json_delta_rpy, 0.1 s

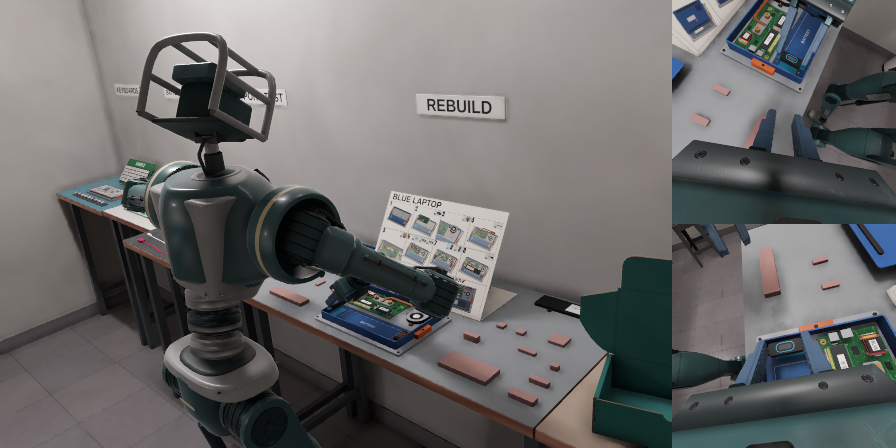R 380 88 57, 0 73 -68, 100 0 1, 47. L 339 236 111, 17 -61 -77, -96 -27 0, 23. Base. Camera -559 -1038 811, 61 71 -34, 73 -68 -11

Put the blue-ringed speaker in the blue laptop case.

{"right": {"position": {"x": 0.6, "y": 0.4, "z": -3.1}, "grip": 0.34}}
